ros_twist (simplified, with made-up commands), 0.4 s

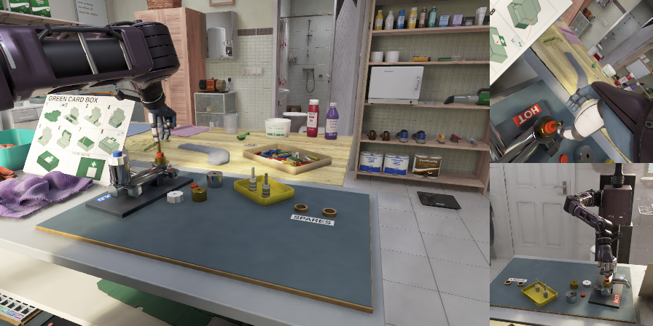R 661 -37 960, 0 0 -100, 98 17 0, 34, tips 13 15 105, 20 62 106, 5 62 106, -8 34 56, -18 32 50. Base. Camera -88 -573 1155, 90 32 -30, 34 -94 -1

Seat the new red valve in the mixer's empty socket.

twist: {linear: {x: -0.018, y: -0.002, z: -0.086}, angular: {x: 0.00, y: 0.00, z: 0.00}}
gripper: {position: 0.027}
thumb: {thumb_x: 0.000, thumb_y: 0.013, thumb_z: -0.002}
index: {index_x: 0.000, index_y: -0.006, index_z: -0.002}
middle: {middle_x: 0.000, middle_y: -0.005, middle_z: -0.001}
ring: {ring_x: 0.000, ring_y: 0.000, ring_z: 0.000}
little: {little_x: -0.001, little_y: 0.003, little_z: 0.000}
cmd_vel: {linear: {x: 0.000, y: 0.000}, angular: {z: 0.000}}
